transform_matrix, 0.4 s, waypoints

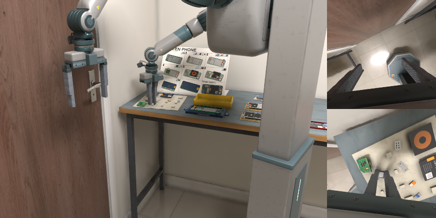R 666 -239 18, 0 0 -100, -16 -99 0, 20. L 464 319 218, 0 0 -100, 0 -100 0, 128. Base. Camera -365 922 534, 60 -73 -34, -77 -63 0
right matrix: 0.988 -0.157 -0.003 0.666 -0.157 -0.988 0.003 -0.239 -0.003 -0.002 -1.000 0.018; gripper: 0.020
left matrix: 1.000 0.000 -0.003 0.464 0.000 -1.000 0.001 0.319 -0.003 -0.001 -1.000 0.218; gripper: 0.128
base: 0.000 0.000 0.000

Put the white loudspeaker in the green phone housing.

right matrix: 0.978 -0.208 0.000 0.641 -0.208 -0.978 -0.004 -0.245 0.001 0.004 -1.000 0.047; gripper: 0.016
left matrix: 1.000 0.000 -0.002 0.464 0.000 -1.000 0.001 0.319 -0.002 -0.001 -1.000 0.218
